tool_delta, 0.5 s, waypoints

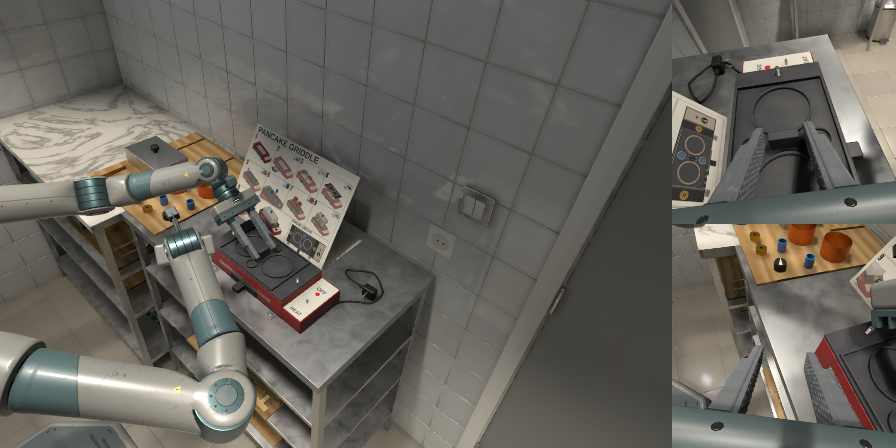R -348 859 873, -26 71 65, 93 1 36, 51. L -155 884 921, 57 64 -52, -68 0 -74, 48. Base. Camera 981, 3 65 76, 100 -5 0

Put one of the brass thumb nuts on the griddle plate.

R500500500 L519502438500499500500 B500500500
